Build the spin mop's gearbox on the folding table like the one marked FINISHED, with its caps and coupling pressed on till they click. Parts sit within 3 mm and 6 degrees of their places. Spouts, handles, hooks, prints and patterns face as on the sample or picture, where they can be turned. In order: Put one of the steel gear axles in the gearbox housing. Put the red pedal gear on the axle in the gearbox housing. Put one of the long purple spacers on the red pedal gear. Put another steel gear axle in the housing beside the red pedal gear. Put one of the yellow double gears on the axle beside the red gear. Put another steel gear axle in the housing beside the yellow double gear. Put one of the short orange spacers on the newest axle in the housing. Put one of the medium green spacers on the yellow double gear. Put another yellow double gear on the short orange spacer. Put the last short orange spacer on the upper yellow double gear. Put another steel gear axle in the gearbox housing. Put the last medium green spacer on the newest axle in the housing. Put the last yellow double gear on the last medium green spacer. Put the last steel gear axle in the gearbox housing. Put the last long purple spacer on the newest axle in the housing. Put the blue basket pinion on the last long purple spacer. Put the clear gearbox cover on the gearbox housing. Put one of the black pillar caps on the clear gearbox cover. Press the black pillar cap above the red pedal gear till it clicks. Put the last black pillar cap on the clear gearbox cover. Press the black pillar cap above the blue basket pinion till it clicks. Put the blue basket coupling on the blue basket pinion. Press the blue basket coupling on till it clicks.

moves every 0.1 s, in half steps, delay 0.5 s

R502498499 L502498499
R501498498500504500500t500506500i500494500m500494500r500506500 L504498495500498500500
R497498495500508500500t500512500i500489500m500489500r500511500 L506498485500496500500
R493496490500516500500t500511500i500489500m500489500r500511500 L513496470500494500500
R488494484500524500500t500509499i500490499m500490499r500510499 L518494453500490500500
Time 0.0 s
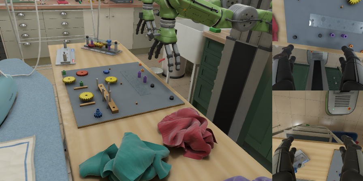C529 R520580566500600500551500414126t518426647i518574647m482574647r482426647e593544561 L535580458500600500449500586126t518574647i518426647m482426647r482574647e610533469

R484492477500536500500t500506500i500489500m500489500r500511500 L523494436500484500500
R480490469499546502500t500505500i500489500m500489500r500511500 L532492420500480500500
R477490464499554502500t500505500i500488500m500488500r500512500 L540492407500476500500
R476488460500558500500t500507500i500489500m500489500r500511500 L548490399500474500500
R476488455500562500500t500508500i500489500m500489500r500511500 L554490399500472500500
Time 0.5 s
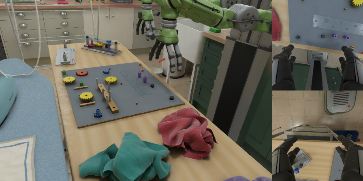C529 R518580564501600500539500408102t518440647i518559647m482559647r482441647e591543561 L537579451500600500444500583126t518574647i518426647m482426647r482574647e611533467

R478490454500564500500t500508500i500488500m500488500r500512500 L559490398498472499500
R480490455499564502500t500509500i500488500m500488500r500512500 L562490403498472499500
R482490453499564502500t500509500i500488500m500488500r500512500 L567492407498472499500
R485490450499566502500t500509500i500488500m500488500r500512500 L572492409500472500500
R490492449500566500500t500511500i500488500m500488500r500512500 L576492412500472500500
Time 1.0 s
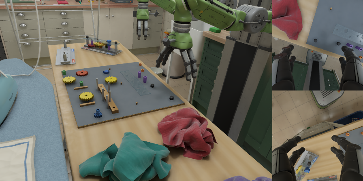C529 R512577555501600500494500400078t518449647i518544647m482544647r482456647e584540559 L546578429500600501428499570126t518574647i518426647m482426647r482574647e616532458

R492492450500564500500t500512500i500493500m500493500r500507500e480498484 L578492417498472499500
R494494450500566500500t500512500i500494500m500494500r500506500e480504482 L584494420499472498500e527506472
R496494451499566502500t500512500i500496500m500496500r500504500e484500483 L586494425499472498500
R498494449499566502500t500502499i500494498m500494498r500506498e489492482 L590492428500470500500
R502492449499566502500t500506498i500487496m500487496r500513496e490492483 L592494433500470500500
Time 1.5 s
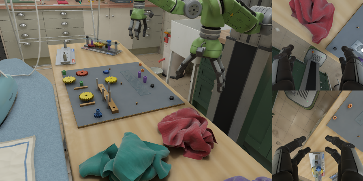C529 R507575541501600501436501424042t518466647i518524647m482524647r482476647e579537555 L566575402499600501412499547126t518574647i518426647m482426647r482574647e623532450

R507494448498568499500t500502500i500499500m500499500r500501500e491496481 L598496437499472498500
R509494448498568499500t500506499i500496499m500496499r500504499e491498481 L600496442499472498500
R510496451500568500500t500500501i500506502m500506502r500494502e497494482 L603496447498470499500e533508478
R512498451499566502500t500501500e499496483 L603496453500470500500e533514480
R516496451499566502500t500500501e501498484 L607496456501472498500
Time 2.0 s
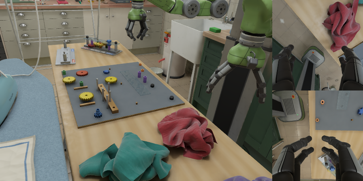C529 R506574528500600501406500467023t518477646i518516645m482516645r482484645e575536551 L586574385499600501403499525126t518574647i518426647m482426647r482574647e632532444

R518496453498564499500e501498484 L604496464499474498500
R519496458498560499500e503498484 L598496470498474499500
R518500468500552500500e503500488 L583498478500478500500
R516500475500542500500e505500491 L567498486501482498500
R511498482500530500500e502502492 L548498491499486498500
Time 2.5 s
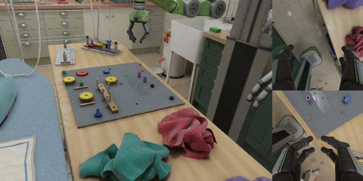C529 R508573515500600501403500526021t518481646i518518646m482518646r482482646e574535546 L613574371499600501400499499126t518574647i518426647m482426647r482574647e641533439

R507498490498520499500 L532498497
R504500495498510499500 L517498499500496500500
hold
R501500502 L501498502
hold
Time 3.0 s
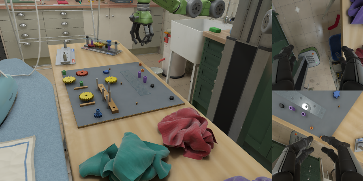C529 R512573506500600501423500564022t518481647i518519647m482519647r482481647e575535543 L632573365500600500402500481126t518574647i518426647m482426647r482574647e648533437

hold
hold
L501498504
R503498505 L501496504
L501496504
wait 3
R501504502 L501504502
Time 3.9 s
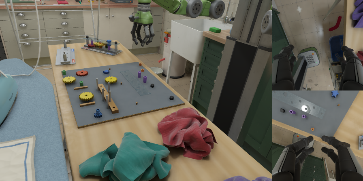C529 R513573505501600500426501567022t518481647i518519647m482519647r482481647e575535543 L635573364500600500402500479126t518574647i518426647m482426647r482574647e648533437

R501518504e498524499 L501518502e499520502
R501534504e498540499 L501532504e499536502
R501540502e498544499 L501538504e500542500
R499530502 L499530502e498534499
R499516502 L499516502e499520498
R501504502
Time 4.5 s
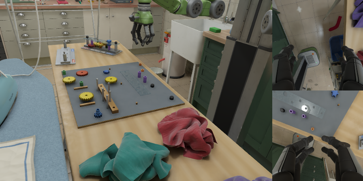C529 R513574505501600500426501567022t518481647i518519647m482519647r482481647e576536543 L635574365500600500402500479126t518574647i518426647m482426647r482574647e648534437

hold
Re500500500 L503498503e499500502
hold
hold
B506496498
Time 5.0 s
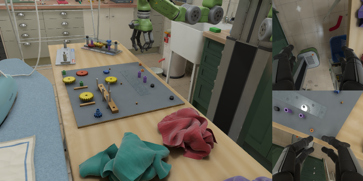C529 R513581505501600500426501567022t518481647i518519647m482519647r482481647e575543543 L634581365500600501402500479126t518574647i518426647m482426647r482574647e648541437

B517488494
B531479489
L486498504499500498500 B540473485
B544470484
B541471485
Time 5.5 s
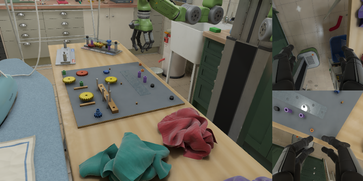C529 R513581505501600500426501567022t518481647i518519647m482519647r482481647e575543543 L635581365500600500402500479126t518574647i518426647m482426647r482574647e647541437

B532478488
B518488493
hold
hold
R511494498502500502500 B499500500
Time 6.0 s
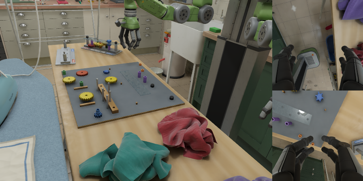C529 R490582513501600500429501570022t518481647i518519647m482519647r482481647e552543548 L605581367500600500401500483126t518574647i518426647m482426647r482574647e620541439

B502499499
R487506501 B504497499
B505497498
B505496498
B506496498
